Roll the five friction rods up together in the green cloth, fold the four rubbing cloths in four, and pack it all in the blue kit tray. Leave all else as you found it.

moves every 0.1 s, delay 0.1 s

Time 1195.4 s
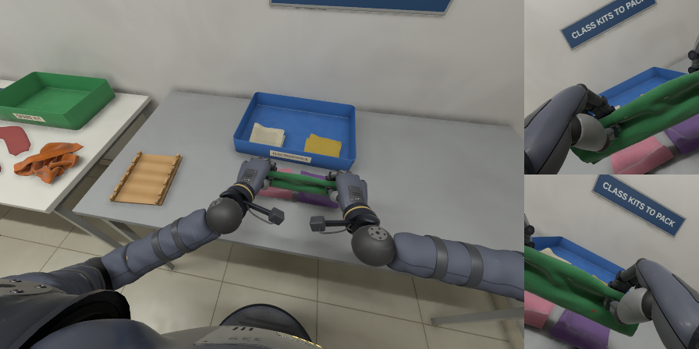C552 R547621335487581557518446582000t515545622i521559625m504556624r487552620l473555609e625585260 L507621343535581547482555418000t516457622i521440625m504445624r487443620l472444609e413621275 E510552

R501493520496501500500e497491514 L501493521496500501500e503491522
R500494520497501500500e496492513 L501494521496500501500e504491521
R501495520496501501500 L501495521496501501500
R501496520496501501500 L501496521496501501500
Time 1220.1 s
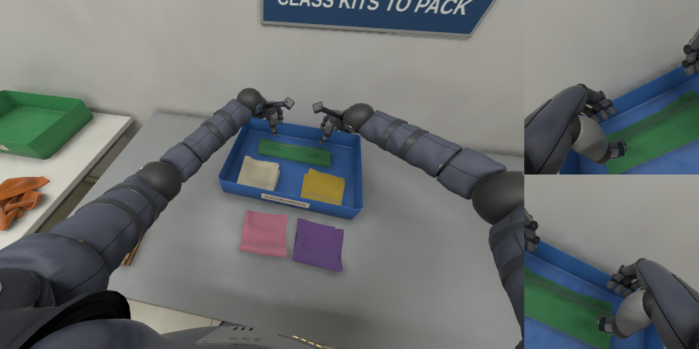C552 R554627393479596517524488596044t515517624i521576625m504576625r488577622l472579609e600573292 L514627402526596505476512404044t515483624i521424626m504424626r487423622l472421609e444594315 E510552

hold
B494500500
B481500500
R499498498 B466500500
B455500500
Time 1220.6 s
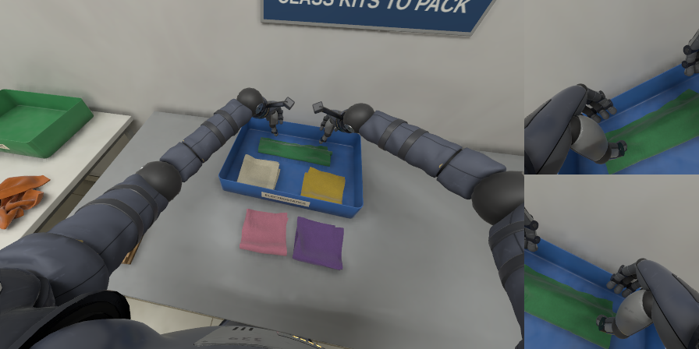C552 R553628392479597516524489596044t515517624i521576625m504576625r488577622l472579609e599573287 L514628401526597505476511403044t515483624i521424626m504424626r487423622l472421609e443594310 E510552

B446500500
B441500499
B440500499
B443500499
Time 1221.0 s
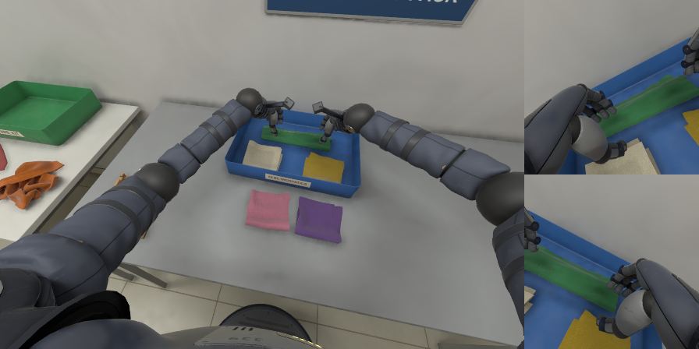C552 R553626391480596517524488596044t515517624i521576625m504576625r488577622l472579609e600573288 L514627401526596506476512404044t515483624i521424626m504424626r487423622l472421609e443595310 E510552

B450500500
B460500500
B473500500
B488500500
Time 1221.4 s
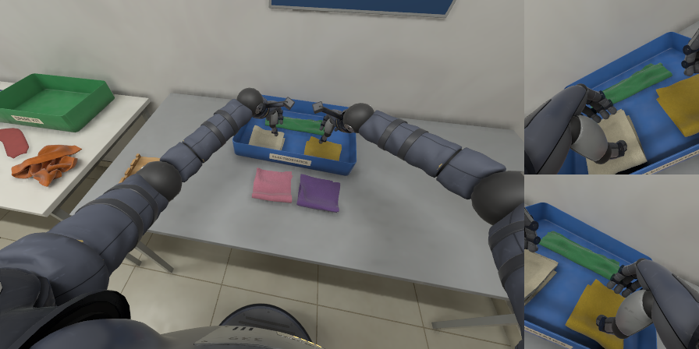C552 R554627393480596517524488596044t515517624i521576625m504576625r488577622l472579609e600573291 L514627403526596505476512404044t515483624i521424626m504424626r487423622l472421609e444594314 E510552

hold
L500502503500500500500
hold
hold
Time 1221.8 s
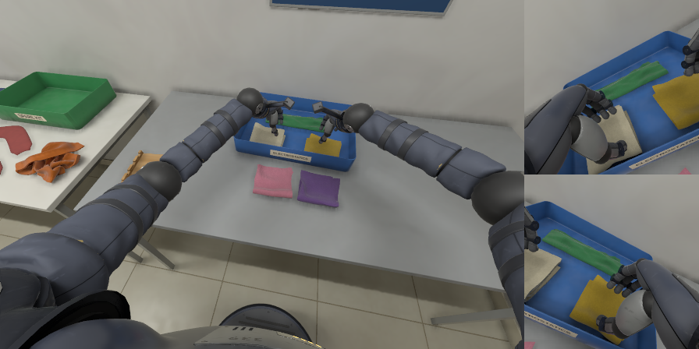C552 R553627393479596517524488596044t515517624i521576625m504576625r488577622l472579609e600573292 L514627402526596506476512404044t515483624i521424626m504424626r487423622l472421609e444594314 E510552

hold
hold
hold
hold
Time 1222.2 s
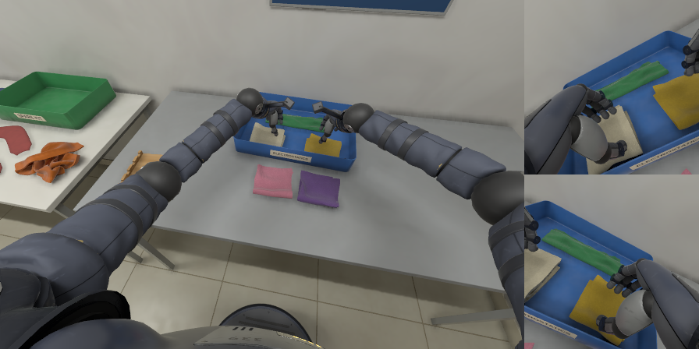C551 R554627393480596517524488596044t515517624i521576625m504576625r488577622l472579609e600573293 L514627403526596506476512404044t515483624i521424626m504424626r487423622l472421609e444594315 E510552

hold
R500500492 L499500492t500499500
R499500483499499499500t500501500r500499500l500499500 L498499483500499501500i500502500m500501500r500501500l500501500
R499501475t500505500i500497500m500499500 L496501476499499502500i500501500
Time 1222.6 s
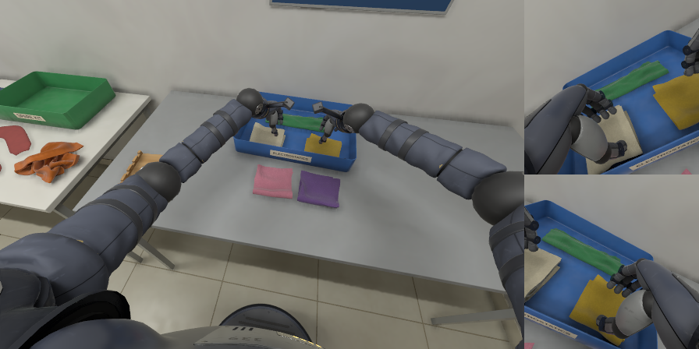C552 R554627390480596517524488596044t515517624i521576625m504576625r488577622l472579609e603574291 L514627400526596506476512404044t515483624i521424626m504424626r487423622l472421609e442596313 E510552

R499502472499499499500t500501500i500499500m501500500 L496503473499499502500t500499500i500502500
R500504471498499498500t500505500i500497500m500498500 L496505471499499502500i500501500m500501500r500501500
R499506471498499498500t500501500i500499500m500499500r500499500l500499500 L496505471499499502500l500501500
R499507471498499499500t500499500m500499500e514499488 L496507471499499502500t500499500m500501500
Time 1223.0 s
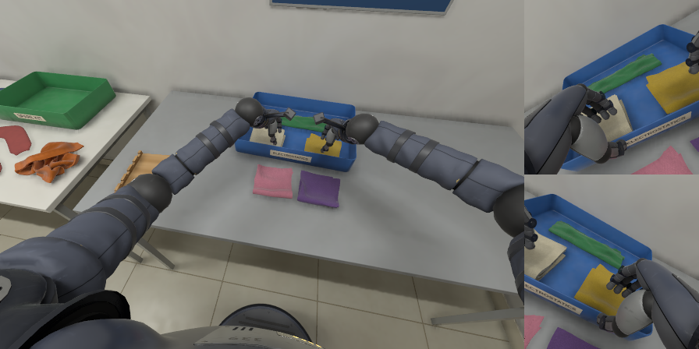C552 R553628379482597515522489597038t515521624i521574625m504575625r488576622l472578609e609575285 L512628389523597505478511403042t515482624i521426626m504425625r487424622l472422609e436602309 E510552

R500508471498498499500t500498500i500501500 L497509471499499502500
R500511473497498498500 L498512473498498503500
R501516475497499497500 L498515475498498503500
R501520479498499498500 L499519477499498503500
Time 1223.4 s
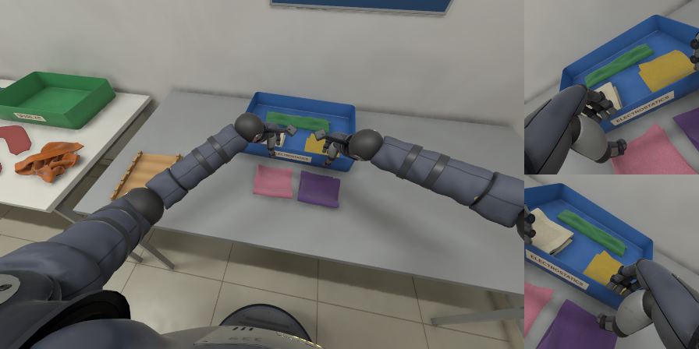C552 R553633367484598511520492598040t515519624i521574625m504575625r488575622l472577609e614576280 L511633377519598504480508402041t515481624i521426626m504426625r487425622l472423609e432607304 E510552

R500522481498498498500 L499522480499498503500
R500524484498498498500 L499524483498499503500e497508491
R500526488498499498500 L500526486499499502500e498507492
R500528491 L500528490500499502500
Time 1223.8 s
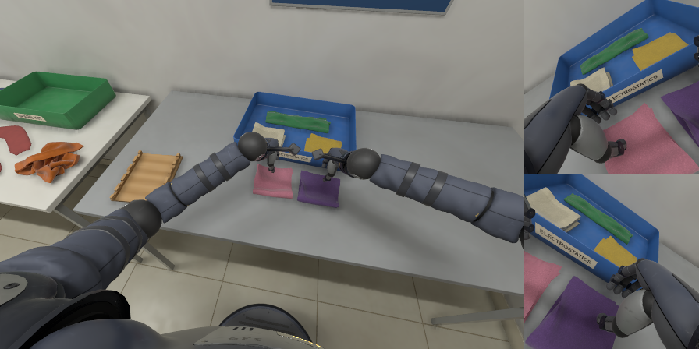C552 R554643359487599508518494598040t515519624i521574625m504575625r488575622l472577609e615580277 L510643368515599503482506402040t515481624i521426626m504426625r487425622l472423609e431612299 E510552

R500528493499500499500 L500528493
R500522496 L501522496500500501500
R500514499500500499500e497504501 L500515498
R500509500 L500509499
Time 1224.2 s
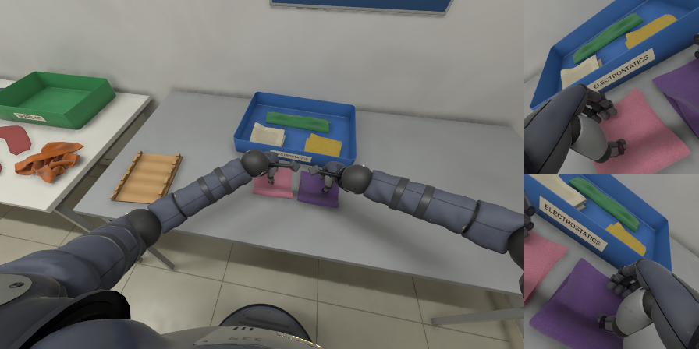C552 R554653356489599507518495598040t515519624i521574625m504575625r488575622l472577609e613585276 L510653365513599503483505402040t515481624i521426626m504426625r487425622l472423609e432615296 E510552

R500505500 L499506500
R499504499 L500504500
R499503500 L500503500
R500503500 L500502500
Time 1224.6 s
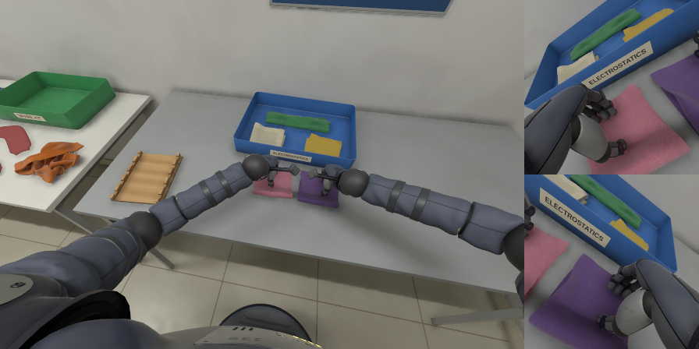C552 R554656356489599507517495598040t515519624i521574625m504575625r488575622l472577609e613585276 L510656365513599503483505402040t515481624i521426626m504426625r487425622l472423609e432615295 E510552

R500502500 L500502500
R500501500
hold
L500501500
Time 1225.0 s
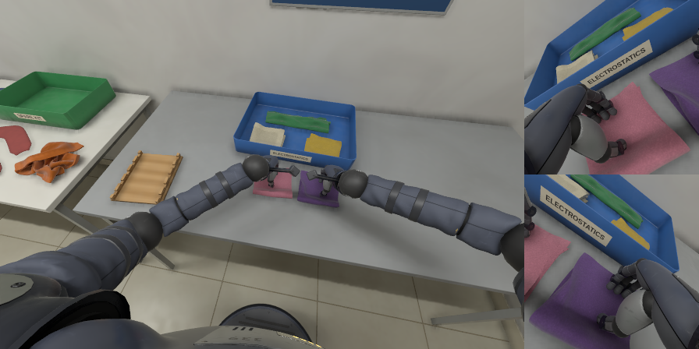C552 R554656356489599507517495598040t515519624i521574625m504575625r488575622l472577609e613586276 L510656366513599503483505402040t515481624i521426626m504426625r487425622l472423609e432615295 E510552

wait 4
R500501500 L500501500
L500502500
R500502500 L500503500
hold
hold
R500502501
hold
L500504500
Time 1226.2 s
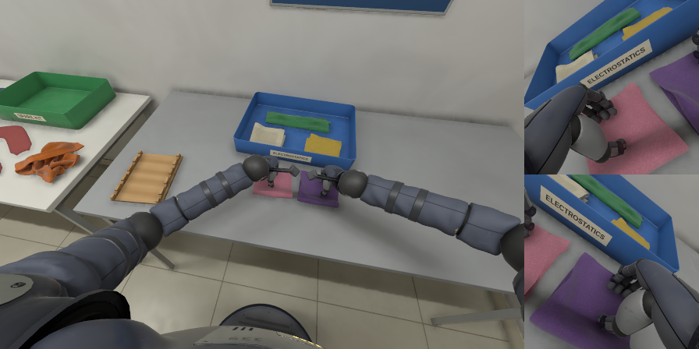C552 R554656356489599507517495598040t515519624i521574625m504575625r488575622l472577609e613586277 L510656366513599503483505402040t515480624i521426626m504426625r487425622l472423609e432615296 E510552

R500502499 L499504499
R499503496 L498503496
R499503493t499499500 L496504493
R498502491 L495504492
R498503490t499496500 L494504491t499504501
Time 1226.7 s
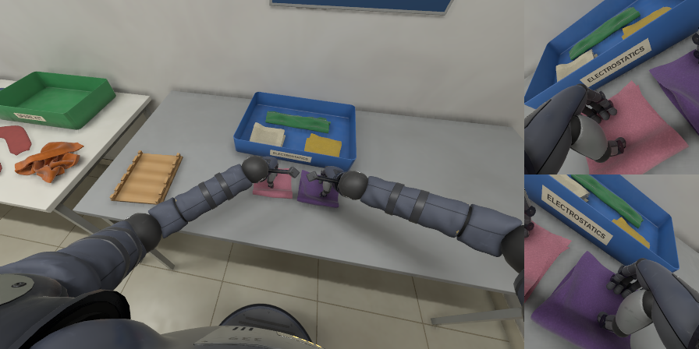C552 R554656354489599507517495598038t515521624i521574625m504575625r488575622l472577609e614586275 L509657364513599503483506402037t516478624i521426626m504425625r487425622l472423609e430616294 E510552

R498503490 L495504490
R498504490t500496501 L495504490t499506501
R498504489t500496501 L494505489
R498504488500499500500 L493505489t498507500
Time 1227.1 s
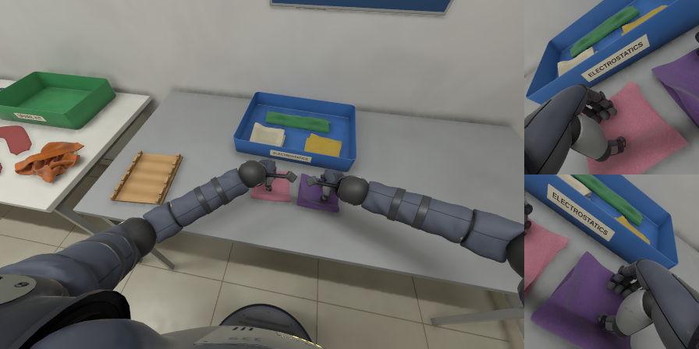C552 R553657351489599508517494598038t515521624i521574625m504575625r488575622l472577609e615587273 L507657360513599503483506402037t516478624i521426626m504425625r487425622l472423609e427617292 E510552

R498505488t499495501 L493505488
R498505487t499495501 L493506488t498507501
R498505486t499494501 L493505488t498507501
R498505486t499493501 L493505487
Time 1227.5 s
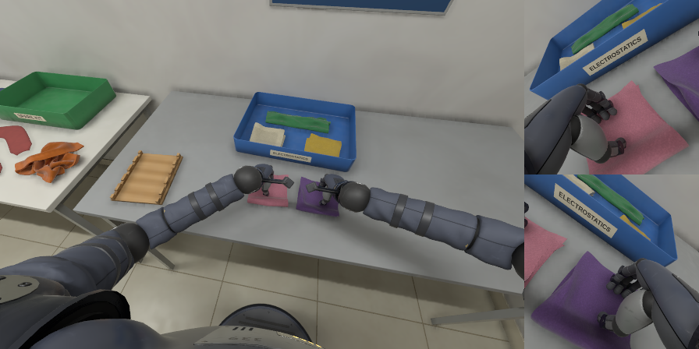C552 R552656346489599508517494598038t515522624i521574625m504575625r488575622l472577609e616588271 L505657355513599504483506402039t516479624i521426626m504426625r487425622l472423609e424618289 E510552

R498505486 L493506487500501500500
R498505486t499493501 L493506487
R498505486t499493500 L493506486t498507501
R498505485 L492506486
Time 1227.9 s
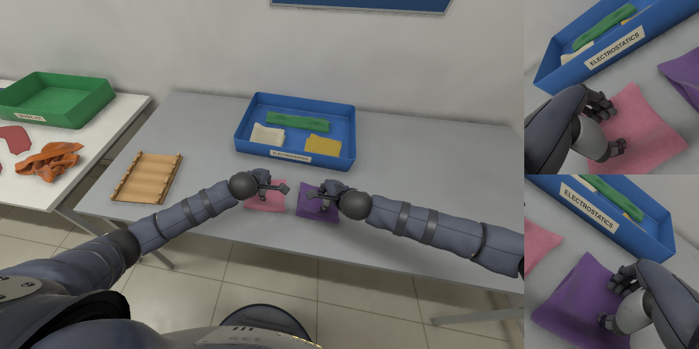C551 R551656340489599508517494598039t515520625i521574625m504575625r488575622l472577609e618589268 L502657350513599503482506402039t515480624i521426626m504426625r487425622l472423609e420619285 E510552

R498505485t499493500 L492505487
R497505485499499500500 L493506486t498507500
R497505485 L493506486t498507500
R498504485t500497501r500497500l500497500 L492505485
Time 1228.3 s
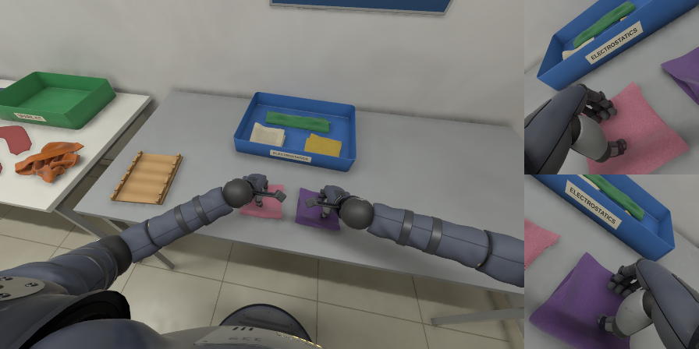C552 R550656334488599507516495599041t515518624i521574625m504575625r488575622l472577609e619589266 L500656344513599503482506402040t515481624i521426626m504426625r487425622l472423609e416619282 E510552

R498504485t500504500i500497500m500499500r500494500l500494500 L492505486
R498505485t501510499i500495500m500498500 L493505486
R497505485t500509498i500494499m500496499r500496500l500496500 L493505486
R497504486t500503499r500497500l500497500 L493505486
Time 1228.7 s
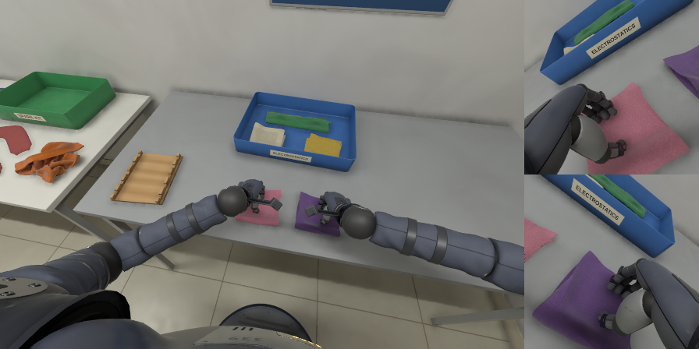C552 R549657328489599507516495599030t516527623i521571625m504574625r488570622l472572609e620590263 L497656339513599503482506402041t515482624i521426626m504426625r487425622l472423609e412619278 E510552

R497504486500499500500t500499501i500498500m500496500r500497500l500497500 L493505486t499505501
R498504486t500497501i500500501 L493505486
R498504485t499496501r500498500l500498500 L493505486
R497505485r500497500l500498500 L494505486500501501500t498505500
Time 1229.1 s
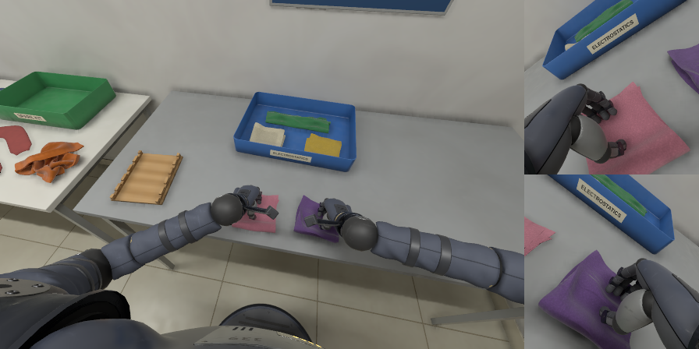C552 R548657323489599508515494599025t516529623i521568625m504571625r488567622l472568609e621591260 L494656333513599503482506402040t515481625i521426626m504426625r487425622l472423609e409619274 E510552

R497505486 L494505487
R498504487 L493505487t499505500
R498504487l500499500 L494505487
R498505487t499496501 L494504488
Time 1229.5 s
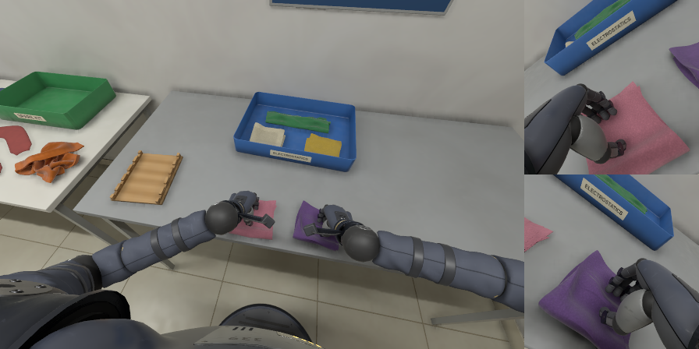C552 R547657318489599508515494599026t516528623i521568626m504570625r488565622l472567609e622592258 L492657327513599503481506402040t515481624i521426626m504426625r487425622l472423609e406619271 E510552

R498505487 L494504488
R498504487 L495504488
R498505488499499500500 L495504489
R498504489 L495504490
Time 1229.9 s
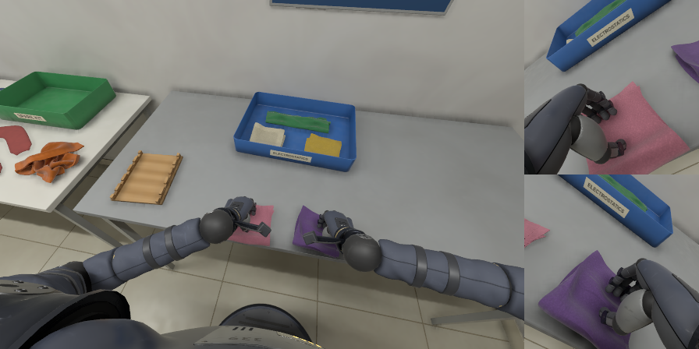C552 R546657313489599508515494599026t516528623i521568626m504570625r488564622l472566609e622593256 L490657323513599503481506402041t515481624i521426626m504426625r487425622l472423609e403618267 E510552

R499504489 L496504490
R499504490 L496504491t499504501
R499504490 L496504491
R499504492 L497504493
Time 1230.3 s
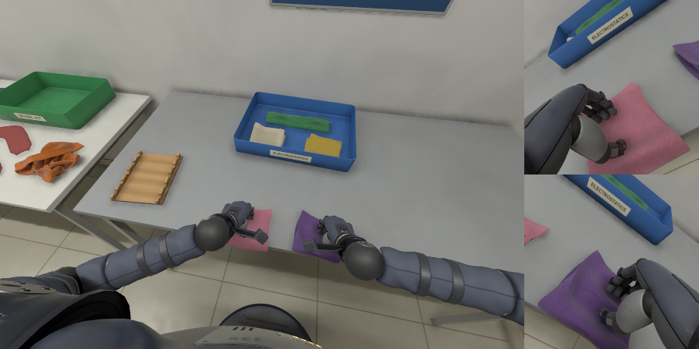C552 R545657309488599507514494599026t516528623i521568626m504570625r488564622l472566609e623594254 L488656319513599503481506402040t515481624i521426626m504426625r487425622l472423609e401618265 E510552

hold
hold
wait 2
R500504498 Lt499506501
R500504498500499500500
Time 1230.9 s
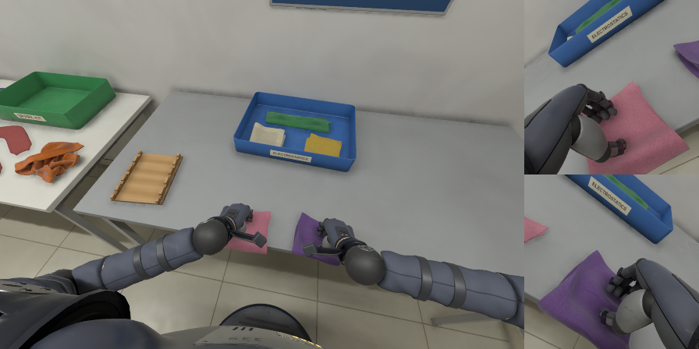C552 R545657308488599507514494599026t516528623i521568626m504570625r488564622l472566609e623594253 L488656318513599503481505402040t515480625i521426626m504426625r487425622l472423609e401618264 E510552

R499503497
R499503496499498500500
R499504496499498500500
R499503496499498500500
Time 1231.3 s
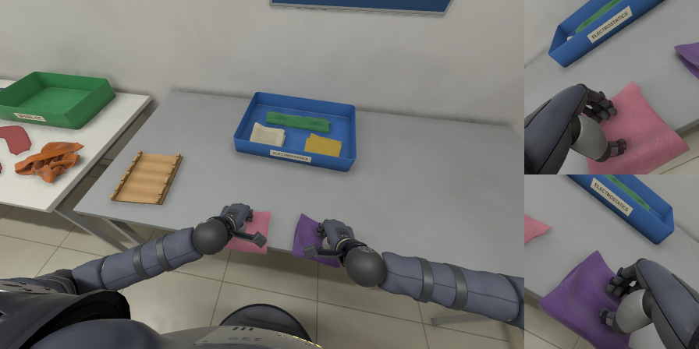C552 R545657307488599507512494599026t516528623i521568626m504570625r488564622l472566609e623594253 L488656318513599503481505402040t515481625i521426626m504426625r487425622l472423609e401618265 E510552

R499503496500497500500 Lt499505500
R499503496500497500500 L499505499500500500500
R499503496499498500500
R499503496499498500500
